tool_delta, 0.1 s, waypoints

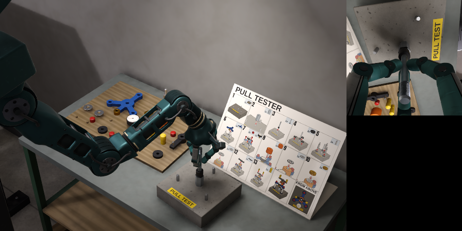R 73 1109 1215, 0 100 0, -99 0 -16, 7, tips 0 -12 150, 11 6 150, -9 5 150. Base. Camera 1271, -1 61 79, 100 1 0

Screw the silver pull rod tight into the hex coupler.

R501498499501499494493t500516491i478488485m522488484 B500500500
